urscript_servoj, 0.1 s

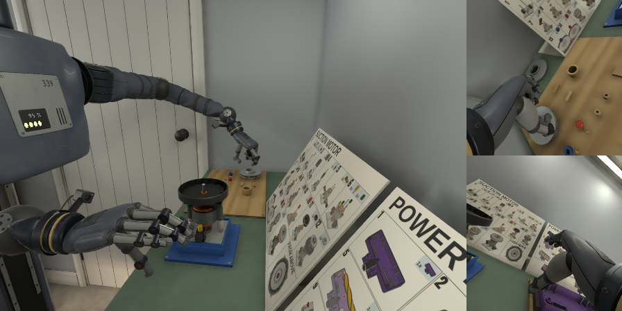R joints -30 12 -23 138 -50 -29 52, 414 -124 126, 76 11 -64, 65 -3 76, 96, tips 15 -12 123, 21 106 124, 4 106 125, -13 107 122, -28 104 102. L joints 77 83 -98 88 114 -38 -41, 500 479 72, 0 -1 -100, -86 50 0, 32, tips 15 -14 109, 15 -79 109, 6 -43 74, -10 -40 66, -21 -39 60. Torso joints 750. Base. Camera 561 -421 372, -12 95 -28, 99 12 -1
servoj([-0.5187, 0.2120, -0.3964, 2.4138, -0.8766, -0.5002, 0.9043]) # right
rq_move(0) # right
set_thumb([0.015, -0.012, 0.123]) # right
set_index([0.021, 0.106, 0.124]) # right
set_middle([0.004, 0.106, 0.125]) # right
set_ring([-0.013, 0.107, 0.122]) # right
set_little([-0.028, 0.104, 0.102]) # right
servoj([1.3500, 1.4503, -1.7140, 1.5327, 1.9969, -0.6572, -0.7122]) # left
rq_move(170) # left
set_thumb([0.015, -0.014, 0.109]) # left
set_index([0.015, -0.079, 0.109]) # left
set_middle([0.006, -0.043, 0.074]) # left
set_ring([-0.010, -0.040, 0.066]) # left
set_little([-0.021, -0.039, 0.060]) # left
set_torso([0.750])
set_base([0.000, 0.000, 0.0000])

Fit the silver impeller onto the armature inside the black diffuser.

servoj([-0.5184, 0.2122, -0.3968, 2.4142, -0.8764, -0.5011, 0.9037]) # right
servoj([1.3321, 1.4080, -1.7398, 1.3544, 2.1513, -0.6628, -0.8703]) # left
rq_move(169) # left
set_thumb([0.015, -0.014, 0.108]) # left
set_base([0.000, 0.000, 0.0003])
